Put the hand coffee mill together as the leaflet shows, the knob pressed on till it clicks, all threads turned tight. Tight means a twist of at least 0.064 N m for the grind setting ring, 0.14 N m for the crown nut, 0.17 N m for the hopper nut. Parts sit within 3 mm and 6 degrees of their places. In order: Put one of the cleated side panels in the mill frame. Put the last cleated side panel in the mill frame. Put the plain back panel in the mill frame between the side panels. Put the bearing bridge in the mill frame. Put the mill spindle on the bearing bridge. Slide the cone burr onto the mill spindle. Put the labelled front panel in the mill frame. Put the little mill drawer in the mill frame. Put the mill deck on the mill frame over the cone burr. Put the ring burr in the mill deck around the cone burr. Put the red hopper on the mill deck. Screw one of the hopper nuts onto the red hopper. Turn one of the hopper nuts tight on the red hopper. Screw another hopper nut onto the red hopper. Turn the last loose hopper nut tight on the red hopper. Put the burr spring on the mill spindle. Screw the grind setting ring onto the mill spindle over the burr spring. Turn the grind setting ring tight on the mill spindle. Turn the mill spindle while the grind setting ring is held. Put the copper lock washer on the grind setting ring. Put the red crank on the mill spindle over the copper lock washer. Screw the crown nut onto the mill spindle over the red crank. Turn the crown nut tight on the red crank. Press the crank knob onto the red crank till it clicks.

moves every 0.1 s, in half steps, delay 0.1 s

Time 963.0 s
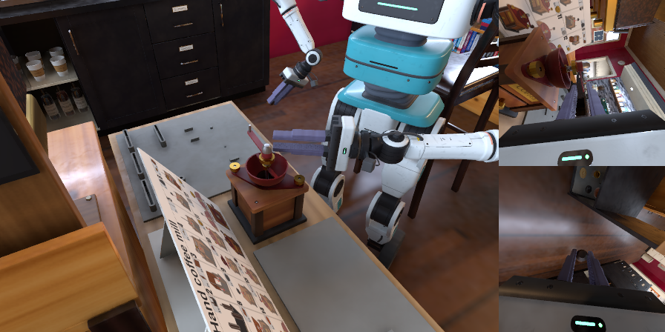C542 R519693573438578503432448449027e526579597 L510619405401501514499400500024e652614396

R500498503
R498496509501500496500
R495492517504502490500
R491486522506504484500
R487482526509506481500
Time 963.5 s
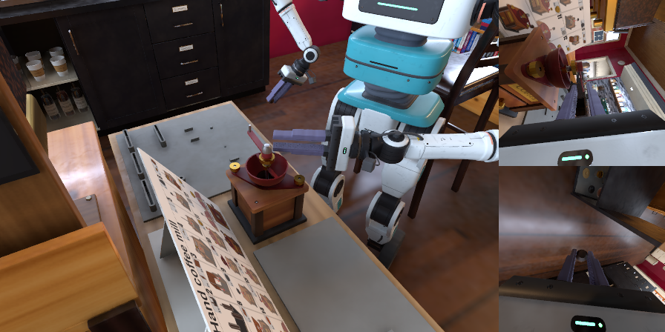C542 R519692576442581505429452448027e521577595 L510619405401501514499400500024e652614396

R483474528509510476500
R476464527508512470500
R468454514504516469500e389420364
R464448497501518469500e411414349
R461440475496518472500
